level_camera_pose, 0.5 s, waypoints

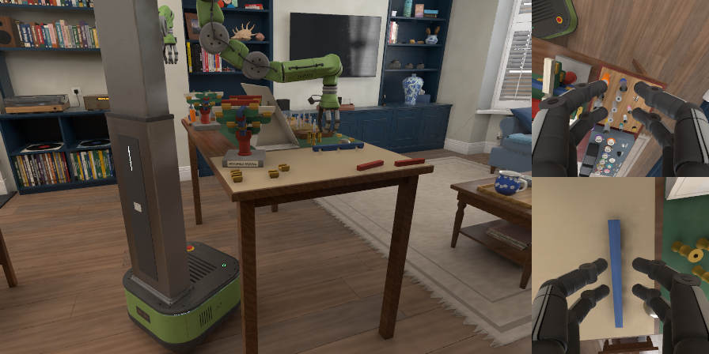R 257 250 1319, 0 100 1, -24 -1 97, 28, tips 18 -22 147, 18 22 146, -18 22 147, -18 -22 147. L -566 -42 1996, 1 100 0, -61 0 80, 30, tips 18 23 146, 18 -23 146, -18 -23 147, -18 23 147. Base. Camera 1158, 0 33 94, 100 1 0
R564562580500600501476499597028t500500500i500500500m500500500r500500500 L359490749501600500439500580030t500500500i500500500m500500500r500500500 B500500500

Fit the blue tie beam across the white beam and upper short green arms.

R565570578500600501476499597028m500500499r500500499 Lt500499500i500501500m500501500
